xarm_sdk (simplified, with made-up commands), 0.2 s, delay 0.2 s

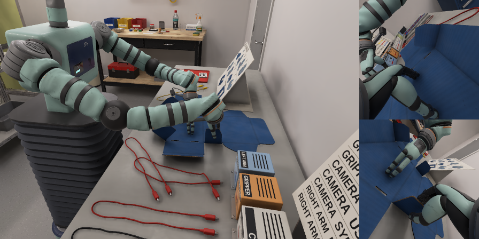R 633 -91 51, 17 5 -98, 13 99 7, 22, tips 13 22 104, 18 57 105, 4 57 105. L 522 7 13, 1 -2 -100, -22 97 -3, 81, tips 13 9 103, 18 -87 105, 4 -89 105. Base. Camera 584 -822 532, -11 86 -50, 99 13 1
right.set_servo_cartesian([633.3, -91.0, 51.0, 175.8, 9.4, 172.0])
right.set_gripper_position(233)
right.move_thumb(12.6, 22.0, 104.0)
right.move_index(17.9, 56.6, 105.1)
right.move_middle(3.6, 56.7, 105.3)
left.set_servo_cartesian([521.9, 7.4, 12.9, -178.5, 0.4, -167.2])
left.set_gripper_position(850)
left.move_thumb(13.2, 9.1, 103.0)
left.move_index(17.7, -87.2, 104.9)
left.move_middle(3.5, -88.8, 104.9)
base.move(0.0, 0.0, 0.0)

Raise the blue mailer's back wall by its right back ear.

right.set_servo_cartesian([636.7, -90.6, 50.7, 176.0, 9.8, 171.5])
right.move_thumb(12.6, 21.7, 104.1)
right.move_index(17.9, 55.9, 105.2)
right.move_middle(3.6, 56.8, 105.2)
left.set_servo_cartesian([520.0, 8.6, 1.5, -179.8, -0.1, -167.7])
left.set_gripper_position(730)
left.move_thumb(13.2, 4.6, 103.6)
left.move_index(17.7, -87.3, 105.1)
left.move_middle(6.3, -80.2, 107.4)
base.move(0.0, 0.1, 0.0)
